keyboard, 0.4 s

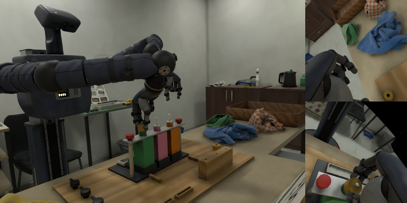R -42 178 709, -2 100 1, -52 -2 85, 23, tips 14 27 124, 22 66 125, 4 65 125, -10 43 56, -22 42 51. L 87 127 992, 0 100 0, -73 0 -68, 36, tips 15 -12 124, 15 -82 126, 6 -43 74, -10 -40 66, -21 -39 60. Base. Camera 1153, -1 14 99, 100 5 0

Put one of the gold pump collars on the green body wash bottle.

R> d1 f8 x15 L> x1
